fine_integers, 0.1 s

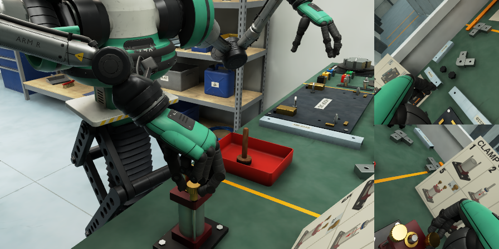R 461 -158 146, -1 1 -100, 78 63 0, 17, tips 15 29 124, 24 61 126, 5 61 125, -10 42 57, -22 41 51. L 316 447 258, 1 0 -100, -100 0 -1, 96, tips 15 12 123, 21 -106 124, 4 -106 125, -12 -107 122, -28 -104 102. Base. Camera 777 -443 435, -69 60 -40, 66 75 -2
46092,-15826,14555,-13443,-28288,-100,1727,1471,2890,12427,2432,6109,12609,545,6124,12504,-966,4227,5656,-2168,4090,5143,31563,44746,25763,-22137,22207,-37,9600,1512,1203,12308,2108,-10569,12422,402,-10622,12529,-1249,-10689,12155,-2809,-10439,10221,0,0,0

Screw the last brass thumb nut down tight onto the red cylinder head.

45946,-15892,14468,-18471,-25381,-16,259,1795,3909,12192,2240,5175,12313,581,5640,12300,-975,4200,5652,-2096,4011,5225,31515,44687,25827,-22133,22199,-43,9600,1512,1203,12308,2108,-10568,12423,402,-10622,12529,-1249,-10689,12155,-2809,-10439,10221,3,12,0
